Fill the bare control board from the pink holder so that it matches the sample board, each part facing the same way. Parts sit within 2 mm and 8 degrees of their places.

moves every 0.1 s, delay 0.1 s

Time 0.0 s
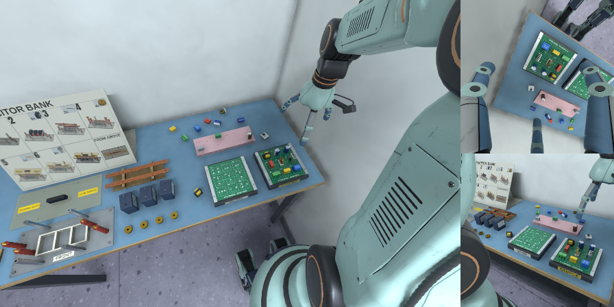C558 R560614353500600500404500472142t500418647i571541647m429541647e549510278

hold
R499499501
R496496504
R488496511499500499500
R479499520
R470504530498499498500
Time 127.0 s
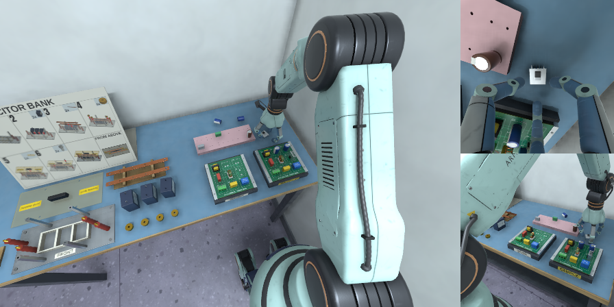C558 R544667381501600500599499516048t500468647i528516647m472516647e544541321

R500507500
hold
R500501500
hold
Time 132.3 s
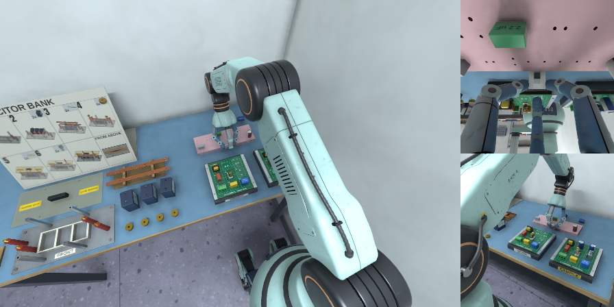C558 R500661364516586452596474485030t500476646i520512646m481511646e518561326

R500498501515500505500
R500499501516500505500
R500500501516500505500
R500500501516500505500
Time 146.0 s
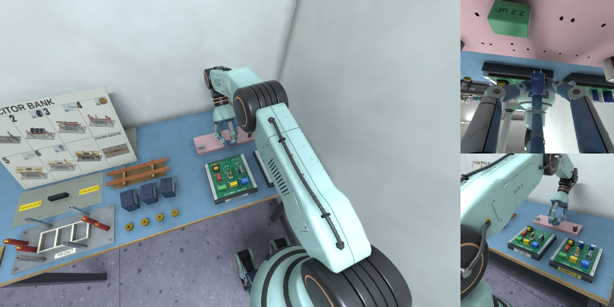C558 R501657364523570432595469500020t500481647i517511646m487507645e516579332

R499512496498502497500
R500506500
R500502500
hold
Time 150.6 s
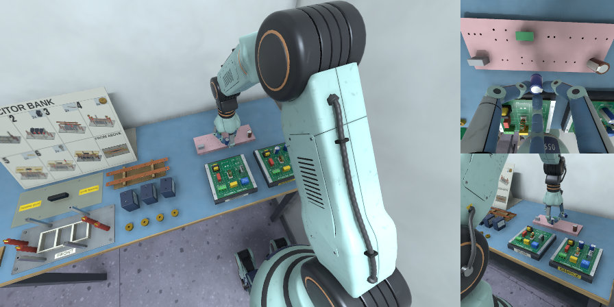C558 R499655365503600494599496484018t500482646i515509646m487508645e524534310

R499492491502462502500
R499494490502456503500
R498496489502455502500
R498497489503455502500i498498499
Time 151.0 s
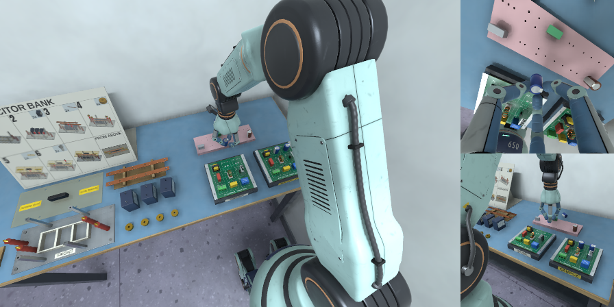C558 R499652362501600497593500536018t500482646i515509646m487508645e525530306

R499499489503455501500
R499499489503454501500
R499500489503455500500
R498500490503455500500
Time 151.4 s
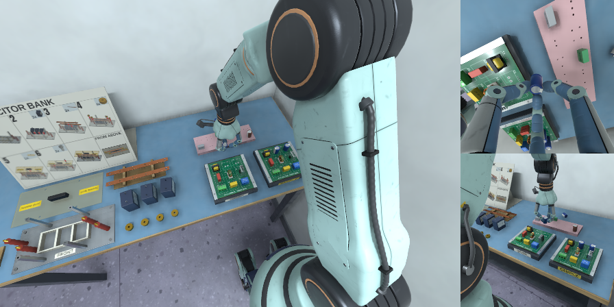C558 R498651357500600502550498587018t500482646i515509646m487508645e526526301

R498499489503454499500
R499499489504454499500
R499499489504454498500
R499500489504455498500
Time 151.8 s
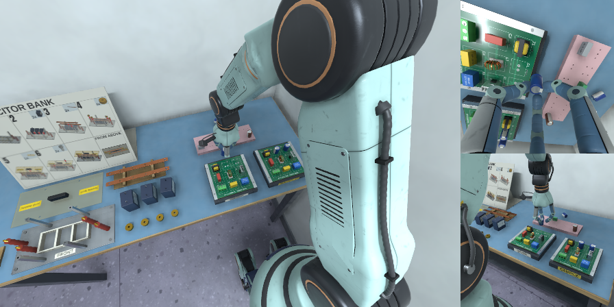C558 R497651352498600507484493598018t500482646i515509646m487508645e527523298

R498501490504455497500
R498501489505455497500
R498502489505455496500
R499502490505457496500
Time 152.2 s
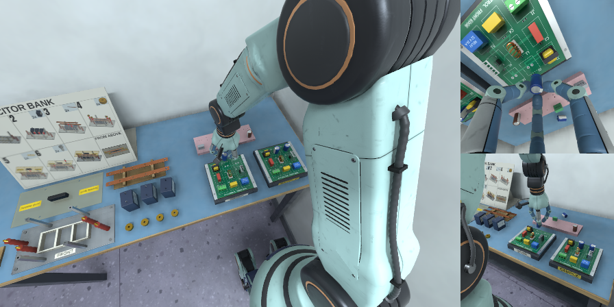C558 R496651348496599511425490565018t500482646i515509646m487508645e527521294

R499505491504463496500
R499508492503470496500
R499508495502480497500
R500506498501491499500
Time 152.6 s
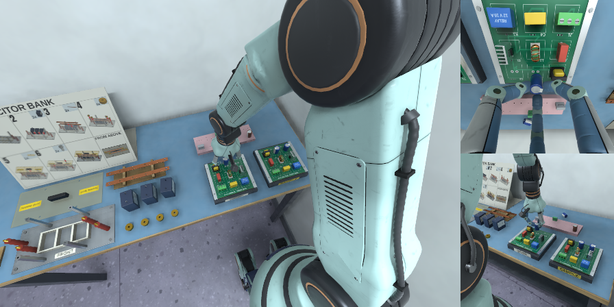C558 R496653344495599514401493514018t500482646i515509646m487508645e527520293

R500504500
hold
Ri499498500
hold
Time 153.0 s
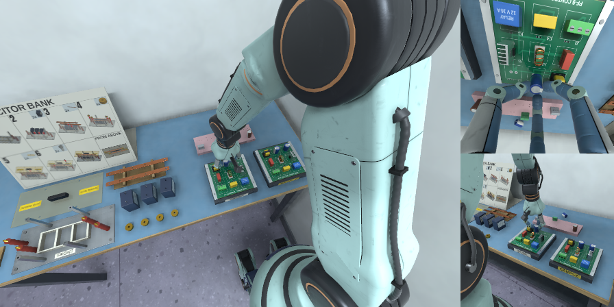C558 R496655343495599515400494506018t500482646i515509646m487508645e526521294

hold
R501501501500499500500
R501502501500498500500
R500502501500498500500
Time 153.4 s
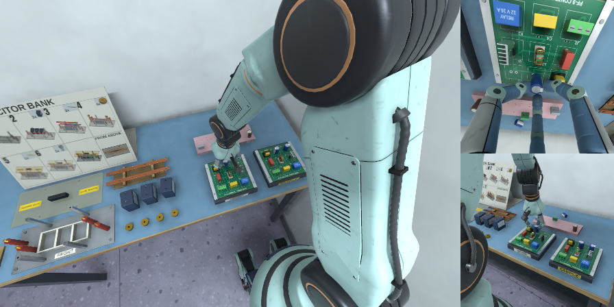C558 R496655344494599515400494506018t500482646i516509646m487508645e526521294

R500502500
R500502500
R500503500
hold
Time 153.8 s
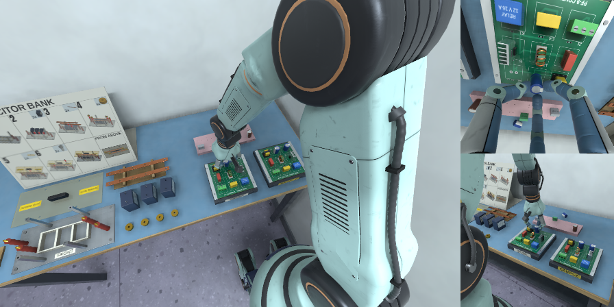C558 R496656344494599515400494504018t500482646i516509646m487508645e526522295

R500502500
R500502500
hold
R500501500i497498499
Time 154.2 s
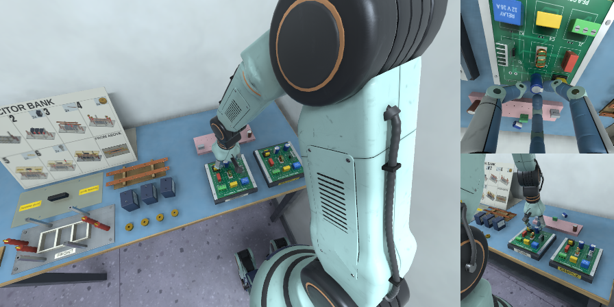C558 R496657344494599515400494504018t500482646i516509646m487508645e525522295

hold
hold
hold
hold
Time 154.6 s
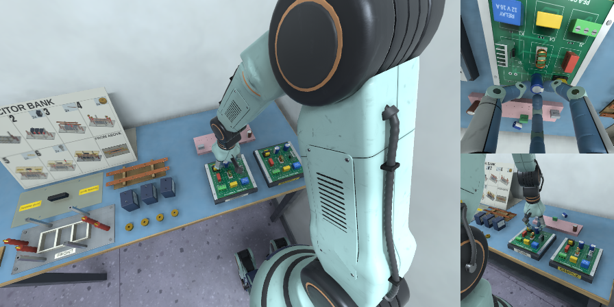C558 R496658344494599515400494504019t500481646i516510647m487508645e525522296

R500501500
Ri498498499
Rt500501500i499499500
Rt500499500i501500500m499501500
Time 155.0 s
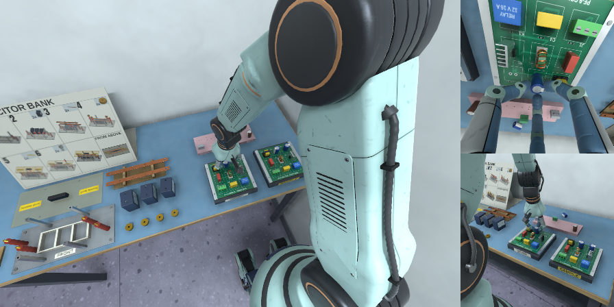C558 R496658344494599515400494504020t500480647i516510647m487508645e525522296

Rt500497500i503501500m497502500
Rt500495499i505503499m495503500
Rt500494500i506503500m493504501
Rt500496500i506503500m494503502
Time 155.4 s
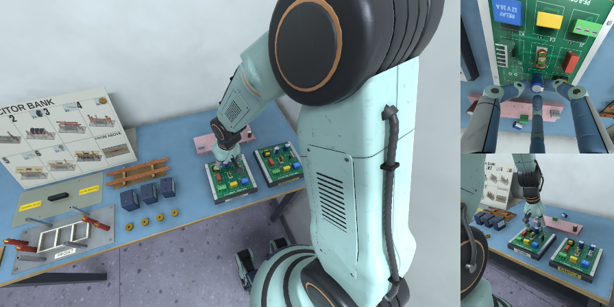C558 R496658344494599515400494504025t500477647i518511646m485509645e525522296

Ri503502500m495503501
Ri501501500m497501501
R500496500
R500492500
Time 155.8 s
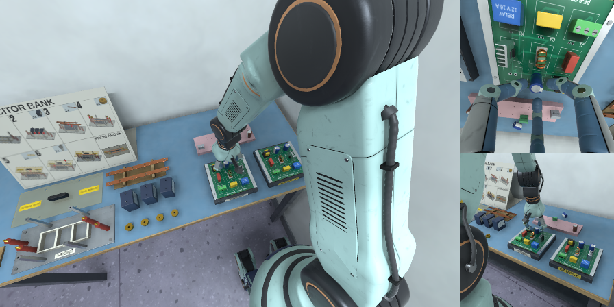C558 R496658344494599515400494504036t500474647i523513646m479512646e525522296

R500488500m499501500
R500486500
R500487500
R500490500i500499500
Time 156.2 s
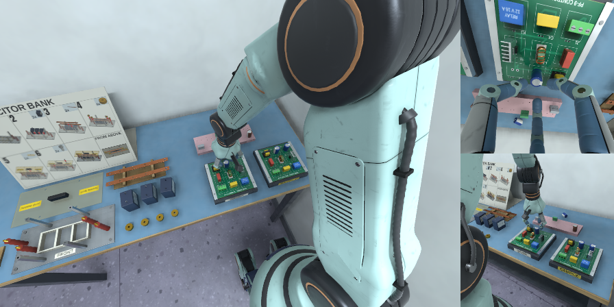C558 R496653344494599515400493504036t500474647i523514646m478513646e527520293

R500494500
R500497500
hold
hold
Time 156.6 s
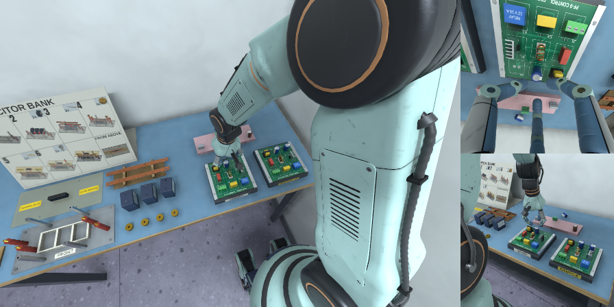C558 R496650344494599515400494504037t500473647i523513646m477513646e528519291

hold
R499497503500499499500
R498494508499497499500t500498500i502502500m498501500
R495493520499493499500
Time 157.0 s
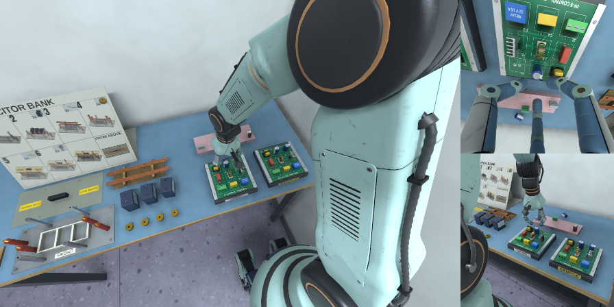C558 R496649345495599514400494503037t500473647i523513646m477513646e528519291

R492494533499489498500
R489498545498486497500
R488502553497483496500
R488504555497482497500
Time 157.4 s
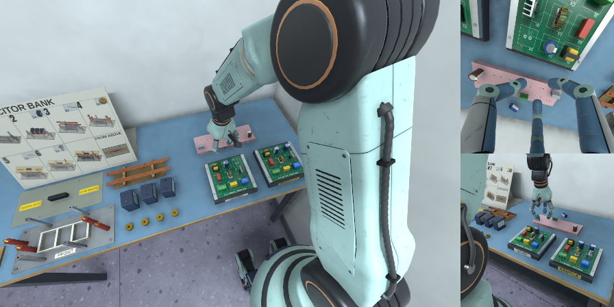C558 R492647360496599510401498486041t500472647i525515646m476514646e526523297

R487505556498481497500
R487506556498481498500
R487508556498482498500
R487513554498483498500
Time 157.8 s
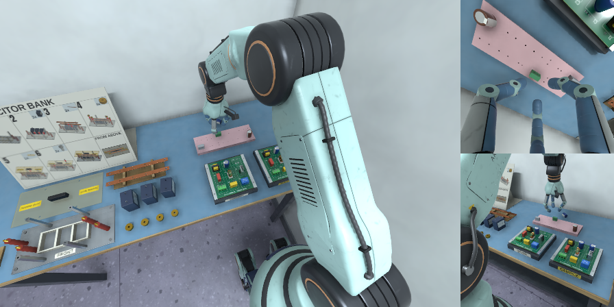C558 R487650384498600504409500459041t500472647i525515646m476514646e521539313

R488519551498483498500
R490523542498486499500
R492523531499490500500
R495517518500494500500
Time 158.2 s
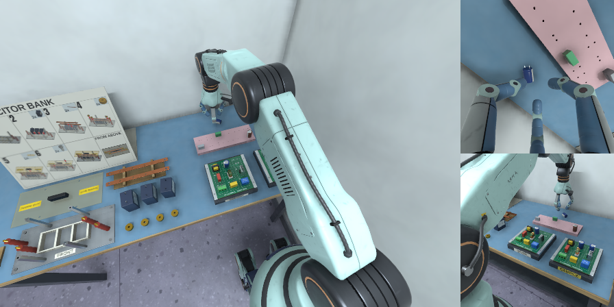C558 R483658403500600499421500439041t500472647i525515646m476514646e516564327

R498511508
R500506503
R500502502
hold
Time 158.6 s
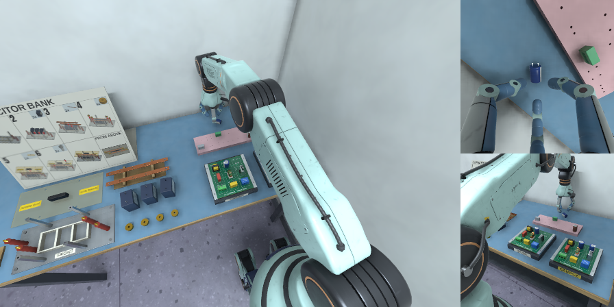C558 R482662407501600499423500436041t500472647i525515646m476514646e515576330

hold
hold
R500502500500499500500
R501505501
R501510501500499500500
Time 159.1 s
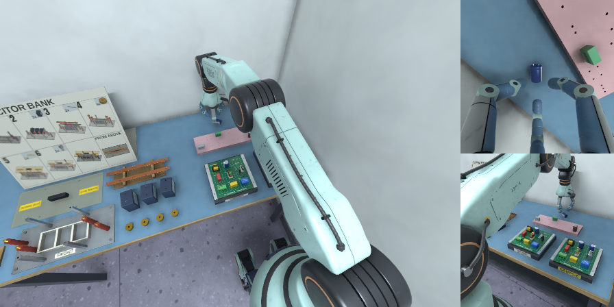C558 R482662407501600499423500436041t500472647i525515646m476514646e514576331

R501513501
R501514501
R500511501
R500508500
